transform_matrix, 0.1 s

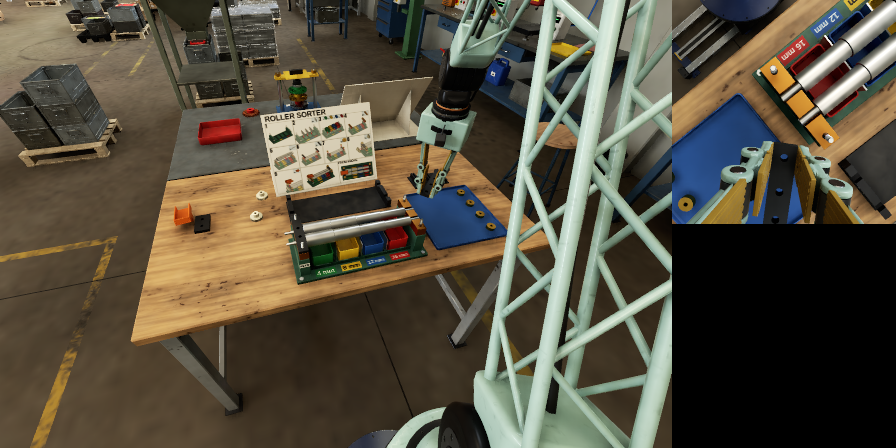R 683 -271 177, 2 0 -100, 73 68 1, 27. Base. Head -15 45. Camera 59 189 738, 68 -18 -71, -26 -97 0
matrix: -0.683 0.730 0.019 0.683 0.730 0.683 -0.004 -0.271 -0.016 0.011 -1.000 0.177; gripper: 0.027
base: 0.000 0.000 0.000
head: -0.260 0.785

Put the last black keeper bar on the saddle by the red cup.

matrix: -0.863 0.504 -0.001 0.652 0.504 0.863 -0.001 -0.251 0.000 -0.001 -1.000 0.190; gripper: 0.018
head: -0.262 0.785
